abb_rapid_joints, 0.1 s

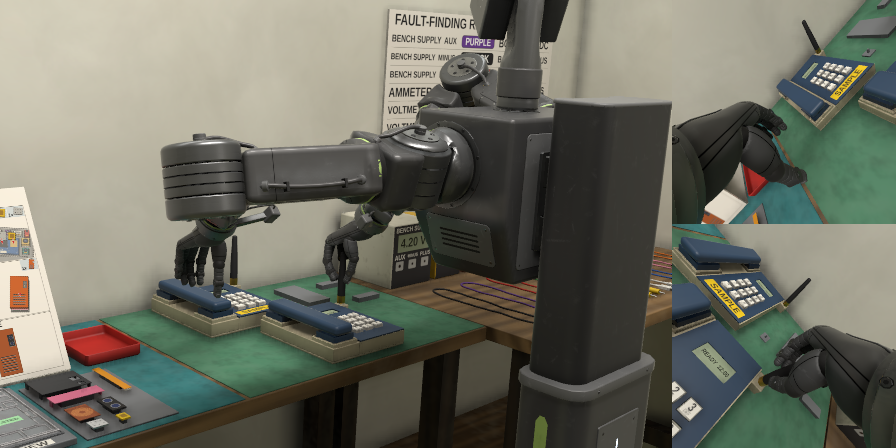R joints 111 16 -131 127 44 -62 119, 429 -21 83, 1 -1 -100, 98 18 1, 16, tips 13 24 105, 20 51 105, 6 54 106, -9 35 48, -18 35 44. L joints 105 85 -119 134 52 -53 52, 425 289 117, 0 0 -100, -99 17 0, 60, tips 12 -3 105, 17 -75 105, 4 -76 106, -11 -76 102, -22 -76 91. Torso joints 696. Base. Camera -717 1120 526, 70 -68 -21, -69 -72 5
T_ROB_R: MoveAbsJ [111.2,16.3,-130.8,126.5,43.6,-62.1,118.7], vmax, fine, tool0;
T_ROB_R: g_MoveTo 15.5;
T_ROB_R: Set_thumb [13.4,24.1,104.7];
T_ROB_R: Set_index [19.6,50.9,105.1];
T_ROB_R: Set_middle [5.9,53.5,105.9];
T_ROB_R: Set_ring [-8.6,35.4,47.9];
T_ROB_R: Set_little [-18.5,35.1,43.9];
T_ROB_L: MoveAbsJ [105.4,85.4,-119.2,134.3,52.1,-52.8,51.9], vmax, fine, tool0;
T_ROB_L: g_MoveTo 60.4;
T_ROB_L: Set_thumb [12.5,-2.6,104.6];
T_ROB_L: Set_index [17.4,-75.5,105.5];
T_ROB_L: Set_middle [3.6,-75.8,105.6];
T_ROB_L: Set_ring [-10.6,-75.7,101.9];
T_ROB_L: Set_little [-22.5,-76.2,91.2];
Set_torso [696.4];
Set_base [0.0,0.0,0.0];

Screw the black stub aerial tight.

T_ROB_R: MoveAbsJ [109.7,28.2,-131.7,125.1,37.7,-37.4,83.2], vmax, fine, tool0;
T_ROB_R: g_MoveTo 16.1;
T_ROB_R: Set_thumb [12.7,25.3,104.7];
T_ROB_R: Set_index [19.6,53.3,105.2];
T_ROB_R: Set_middle [5.9,54.1,104.9];
T_ROB_R: Set_ring [-8.6,34.4,52.0];
T_ROB_R: Set_little [-18.3,34.1,46.5];
T_ROB_L: MoveAbsJ [105.4,85.5,-119.3,134.3,52.0,-52.7,51.8], vmax, fine, tool0;
T_ROB_L: g_MoveTo 60.5;
T_ROB_L: Set_thumb [12.6,-2.8,104.6];
T_ROB_L: Set_index [17.4,-75.4,105.4];
T_ROB_L: Set_middle [3.6,-76.0,105.6];
T_ROB_L: Set_ring [-10.6,-76.1,101.8];
T_ROB_L: Set_little [-22.6,-77.4,91.1];
Set_base [0.1,-0.1,0.0];
